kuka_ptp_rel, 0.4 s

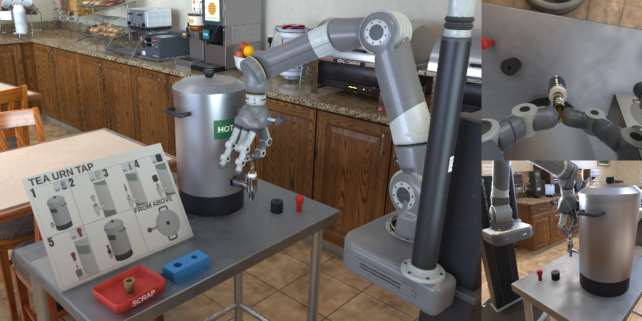R joints 7 18 21 98 -23 77 -109, 571 110 215, -2 8 -100, -18 98 8, 1, tips 0 -15 157, 30 95 176, 0 9 160, -30 103 173. Torso joints 674. Camera -553 1044 759, 73 -58 -35, -62 -78 0

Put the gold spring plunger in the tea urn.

PTP_REL {A1 0.04, A2 0.76, A3 0.01, A4 0.48, A5 0.53, A6 -1.10, A7 0.22}
GRIP(0.0)
